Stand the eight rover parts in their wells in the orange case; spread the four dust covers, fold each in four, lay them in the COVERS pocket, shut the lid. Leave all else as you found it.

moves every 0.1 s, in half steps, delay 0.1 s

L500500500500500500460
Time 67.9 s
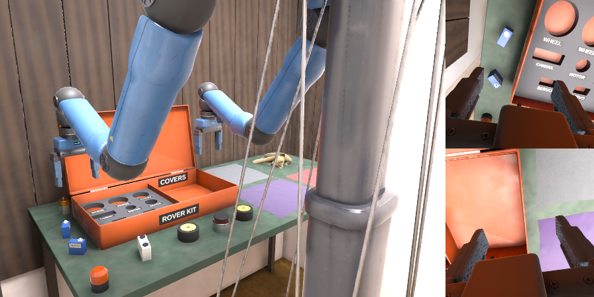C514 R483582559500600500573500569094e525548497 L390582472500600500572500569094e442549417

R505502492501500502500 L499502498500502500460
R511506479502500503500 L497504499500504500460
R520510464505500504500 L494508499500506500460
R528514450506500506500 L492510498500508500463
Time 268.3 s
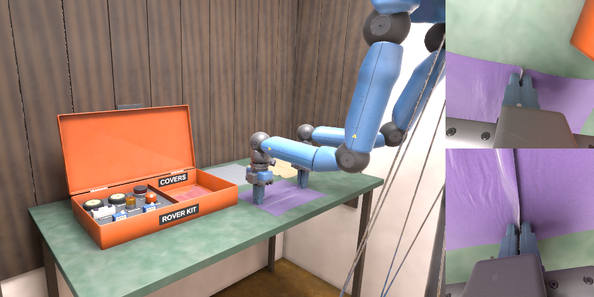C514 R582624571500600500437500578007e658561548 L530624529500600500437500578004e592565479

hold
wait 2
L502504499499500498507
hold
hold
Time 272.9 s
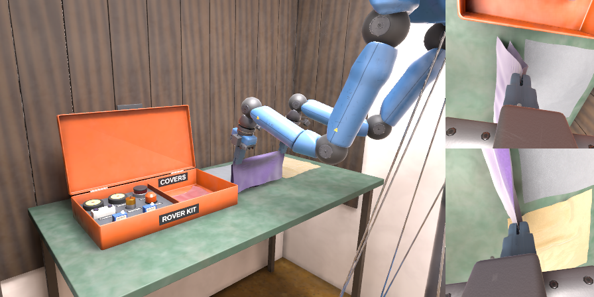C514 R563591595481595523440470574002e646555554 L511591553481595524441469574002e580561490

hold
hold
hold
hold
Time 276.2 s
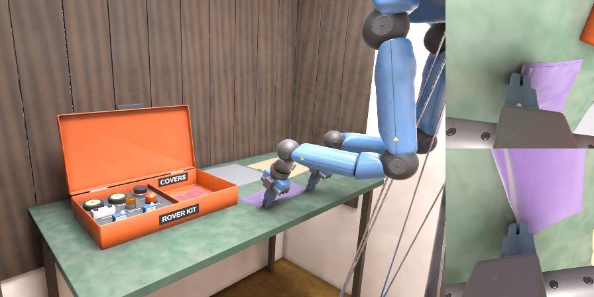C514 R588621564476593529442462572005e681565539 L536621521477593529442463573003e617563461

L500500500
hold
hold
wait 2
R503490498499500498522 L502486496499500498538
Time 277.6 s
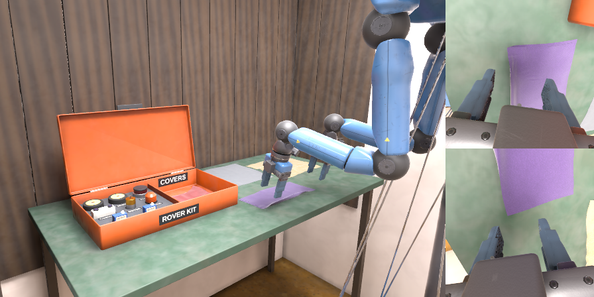C514 R594608567484597519440475576050e680565540 L540608522485597518452477585066e611565464

R533486557493500493500 L506490525487530498500
R530486557493500493500 L506490525487530498500
R530488557490500492500 L507494524486530497500
R528490560493500493500 L507494524486530497500
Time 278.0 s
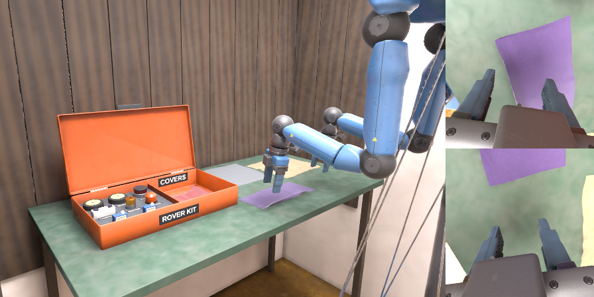C514 R601605579489599512438484577050e679565542 L541606528489599511474486596066e605565468

R526492561494500494500 L507494524487530498500
R523494561497500495500 L509496523487530498500
R522496562498500497500 L509496523490530499500
R522498562498500497500 L509496525494530499500
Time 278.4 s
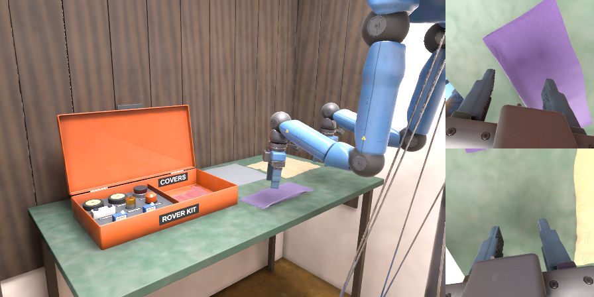C514 R607603593493600507437490577050e675564546 L543605533493600503497497600066e600565474

R521498565 L511500526496532498500
R521500565499502498500 L511500526498534497500
R518498564498502497500 L511500526499532498500
R518498564498500497500 L512502528499532498500
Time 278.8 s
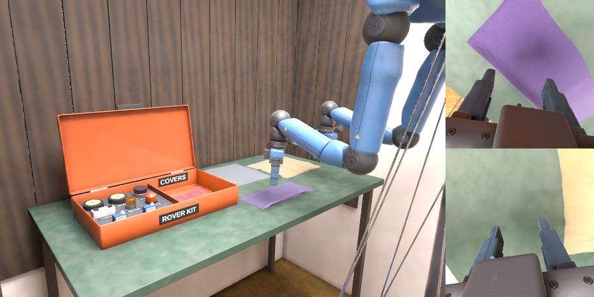C514 R612603607495600505438493578050e672563552 L545605538495600501522500598066e597565477

R520500563 L512504528499532498500
R520500563499500498500 L512504528501532497500
R518498564498500497500 L513504525500532496500
R517498562498500497500 L513504525498534497500
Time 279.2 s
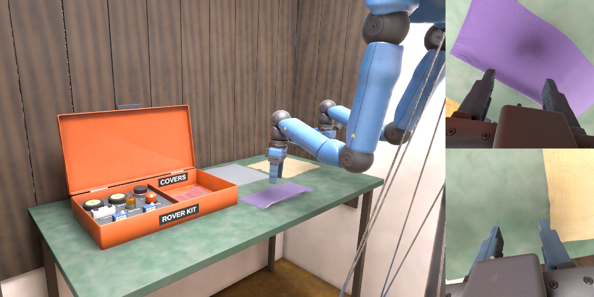C514 R616603622497600503437496578050e668561560 L548606545496600501545501589066e595565480

R518500559499500498500 L513504525499532498500
R517500551499500498500 L513504525499530498500
R515498543499500498500 L511504521499528498500
R510498536499500498500 L509502518501522497500
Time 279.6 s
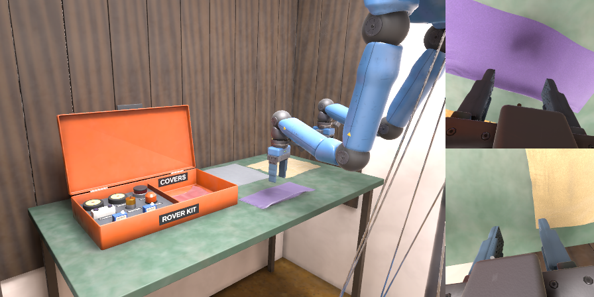C514 R620603635499600501437498578050e665558569 L551607550498600500566501575066e594564484

R509498530 L508502514501518497500
R506500522 L505502511500514500500
R506498517500500500500 L502500508500510500500
L502500503
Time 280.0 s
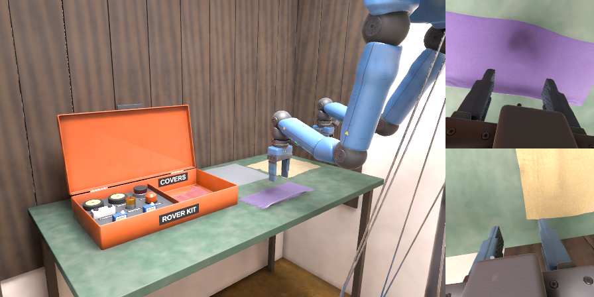C514 R622603641499600500437499578050e664555574 L552608554499600500576500564066e593564486

R501500502
hold
hold
L500514500
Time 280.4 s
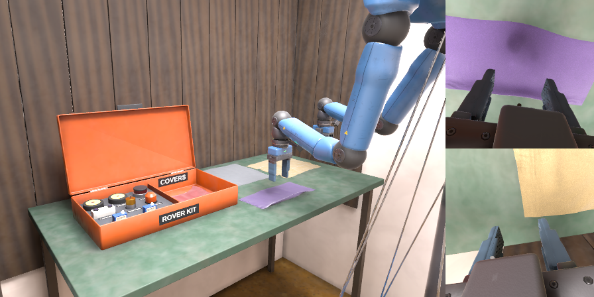C514 R622603643499600500437500578050e664555575 L553608554500600500578500563066e593564486

L498530501
L498540504500498500500
L498544504
L498544501500498500500
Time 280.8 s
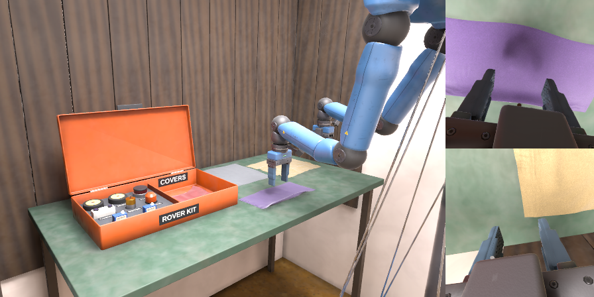C514 R622603643499600500437500578050e664555575 L552614555500600500577500563066e593564486

L498540501
L500532500
L500522500500500500500
hold
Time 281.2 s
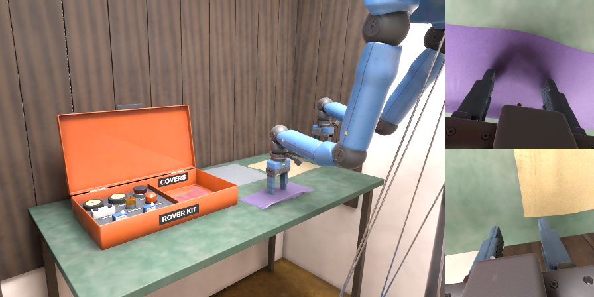C514 R622603643499600500437500578050e664555575 L552623555500600500577500564066e593564486

L500502500
hold
hold
L500502500500500500497
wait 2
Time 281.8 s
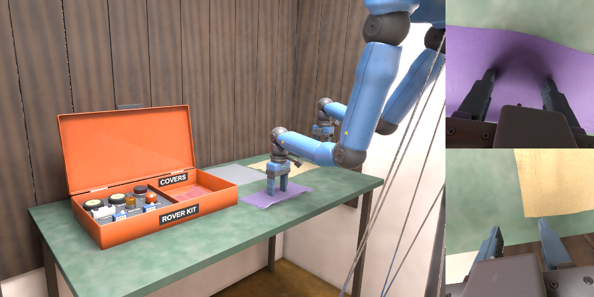C514 R622603643499600500437500578050e664555575 L552624555500600500577500564066e593564486

hold
L500502500500500500497
hold
L502502499500500500497
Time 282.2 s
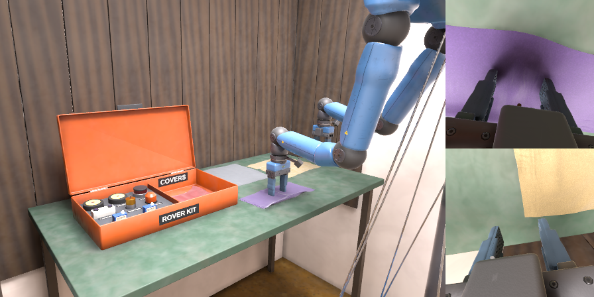C514 R622603643499600500437500578050e664555575 L552624555500600500577500564060e593564486

hold
L499502498500500500497
hold
L500502500500500500497
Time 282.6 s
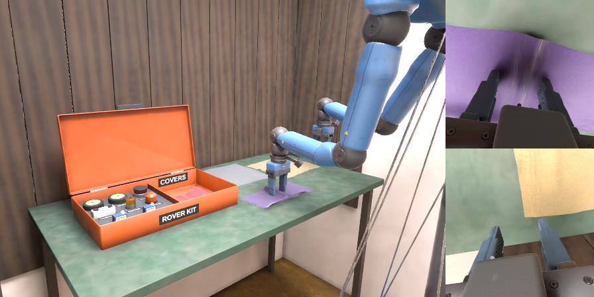C514 R622603643499600500437500578050e664555575 L552624555500600500577500564055e593564486

hold
L500502500500500500497
hold
L502502499499500498497
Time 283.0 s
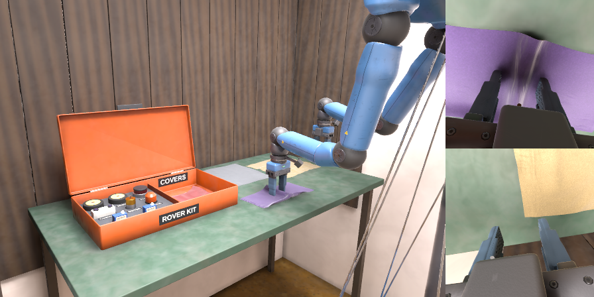C514 R622603643499600500437500578050e664555575 L552624555500600500577500564049e593564486

hold
L499502498500500500497
hold
L502502499500500500497
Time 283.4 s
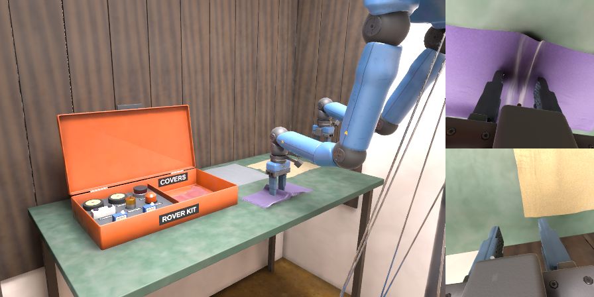C514 R622603643499600500437500578050e664555575 L552624555500600500577500564044e593564486

hold
L500502500500500500497
hold
L500502500500500500497
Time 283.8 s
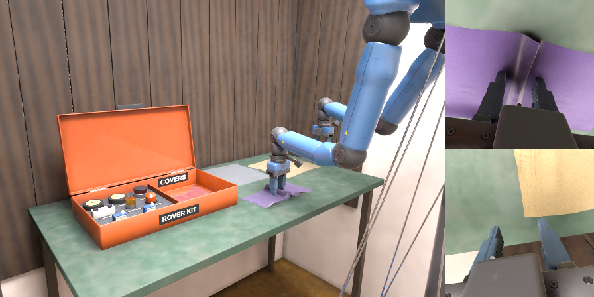C514 R622603643499600500437500578050e664555575 L552624555500600500577500564038e593564486

hold
L501502497500500500497
hold
L500502500500502500497
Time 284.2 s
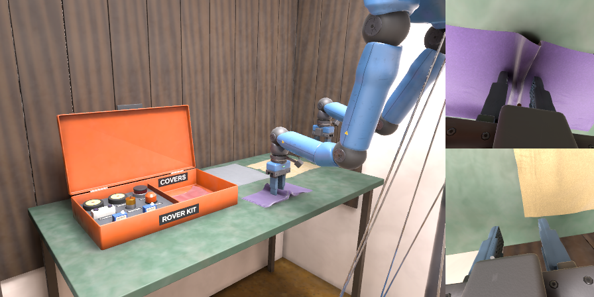C514 R622603643499600500437500578050e664555575 L552624555500600500577500564032e593564486

hold
L500502500500500500497
hold
L500502500499500498497
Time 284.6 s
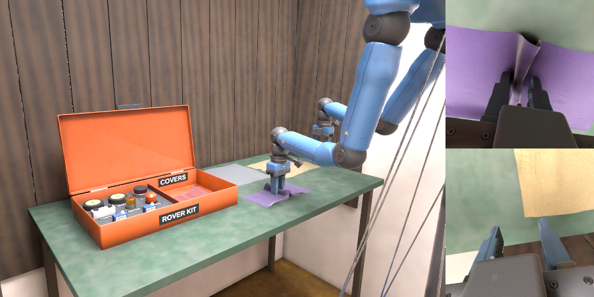C514 R622603643499600500437500578050e664555575 L552624555500600500577500564027e593564486

hold
L501502497500500500497
hold
L500502500500500500497
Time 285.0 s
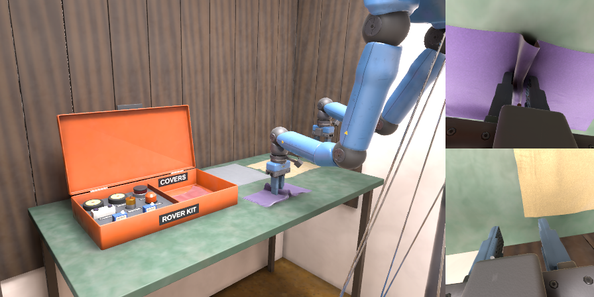C514 R622603643499600500437500578050e664555575 L552624555500600500577500564021e593564486

hold
L502502499500500500497
hold
L500502500500500500497
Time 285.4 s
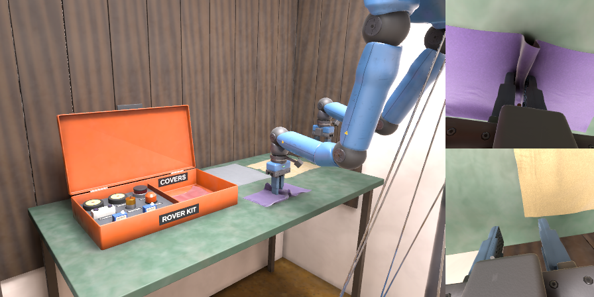C514 R622603643499600500437500578050e664555575 L552624555500600500577500564016e593564486

hold
L500502500500500500497
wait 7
L499502498500500500494
L499502498500500500494
L500502500500500500494
L502500499
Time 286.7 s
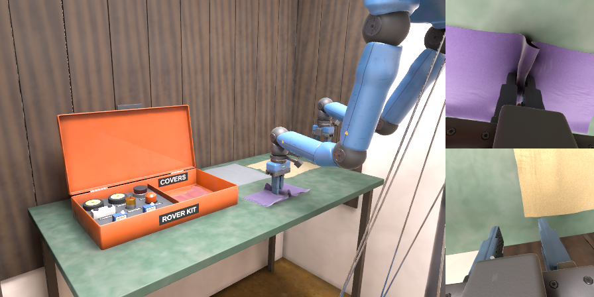C514 R622603643499600500437500578050e664555575 L552624555500600500577500564013e593564486

L500488500500500500495
L500470500500500500495
L500446500499500498495
R500498500 L500430500
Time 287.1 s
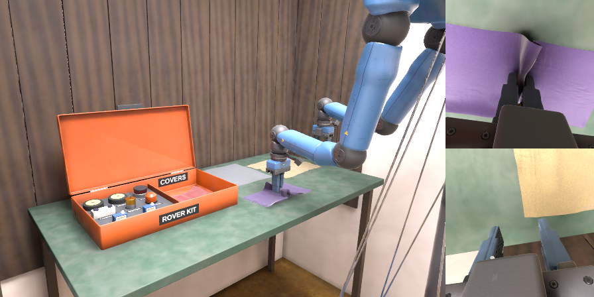C514 R622603643500600500437500578050e664555575 L552620555500600500577500564010e593564486

L499422498500498500500
L497422499503496501500
L495428503514492503500
L494434506525486506500
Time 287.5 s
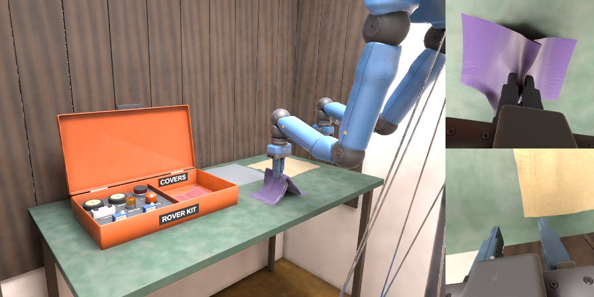C514 R622603643499600500437500578050e664555575 L552604555500600501576499565010e592563488

L493438507528482507500
L490440506528482507500
L484444505528482507500
L480448505526480505500
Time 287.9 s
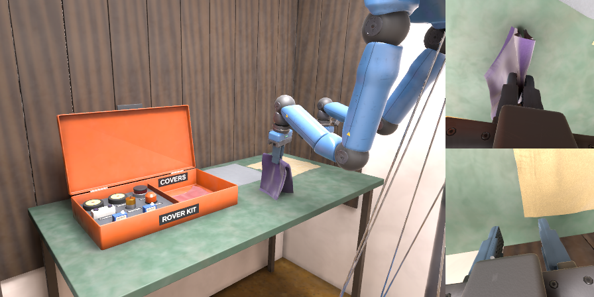C514 R622603643499600500437500578050e664555575 L550590556494598521568489573010e594564483

L475456506521476499500
L472462503517472494500
L467464504516470492500
L464466503516472492500
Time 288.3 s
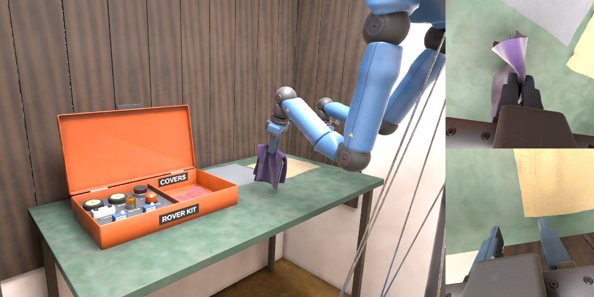C514 R622603643499600500437500578050e664555575 L545579557489593535553476581010e594564482

L462468502515470493500
L462468502515470493500
L462468502517470494500
L459470502517470494500
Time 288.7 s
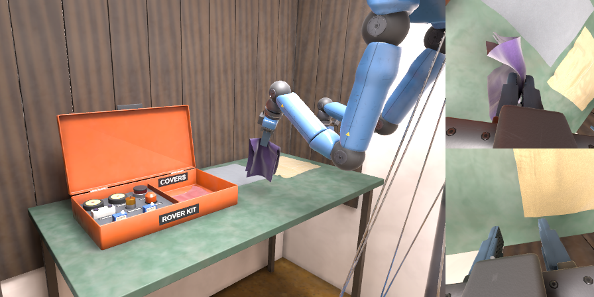C514 R622603643499600500437500578050e664555575 L536572558485589543532463587010e590564484

L459474502515472493500
L456476501515472493500
L445476499512472493500
L434478496508474490500
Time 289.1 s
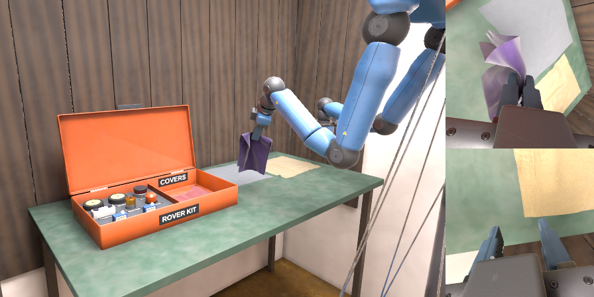C514 R622603643499600500437500578050e664555575 L527566559479584550510451587010e587563485

L424484495505474490500
L419492494504476491500
L417494495504478491500
L416494493504476491500
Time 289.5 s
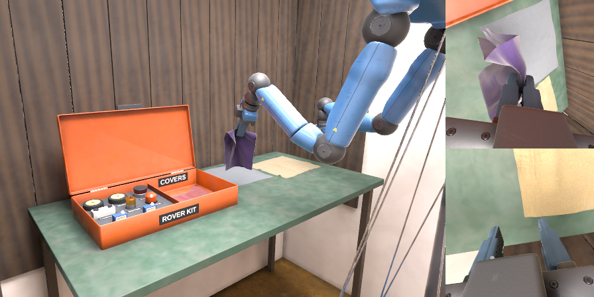C514 R622603643499600500437500578050e664555575 L510563558476584549489447584010e577560490

L416494493504476491500
L418494492504478491500
L418496492504478491500
L418500492504476491500
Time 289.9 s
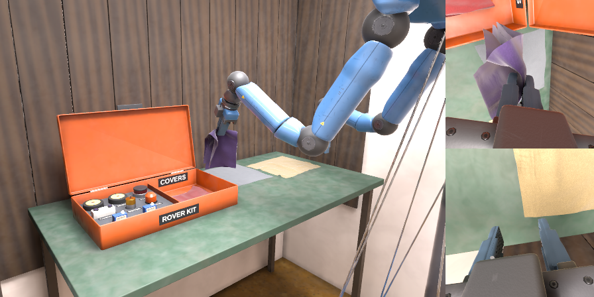C514 R622603643499600500437500578050e664555575 L491562556475584547470447579009e565554494

L418506489500480493500
L419510487499484494500
L419512487498486497500
L421516485497488499500
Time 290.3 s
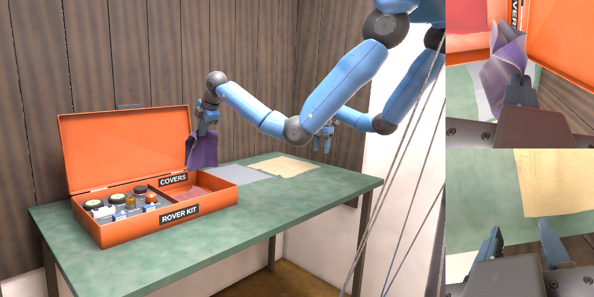C514 R622603643499600500437500578050e664555575 L473563554473586544455449573003e553547496

L425518485494490499500
L432518485494490499500
L443516488497492499500
L454514491497494499500
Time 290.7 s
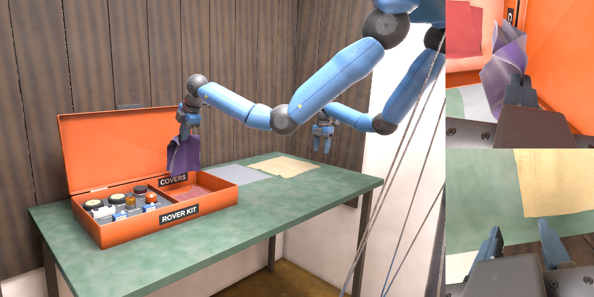C514 R622603643499600500437500578050e664555575 L456567551472588539448452570003e543539497

L466510495498496501500
L478506495498496501500
L491502496
hold
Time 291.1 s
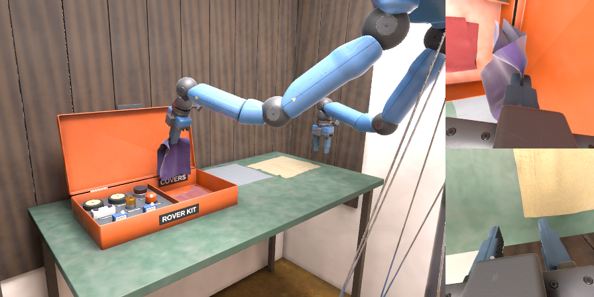C514 R622603643499600500437500578050e664555575 L448570550471588537445453569003e537533498

L500498500
hold
hold
hold
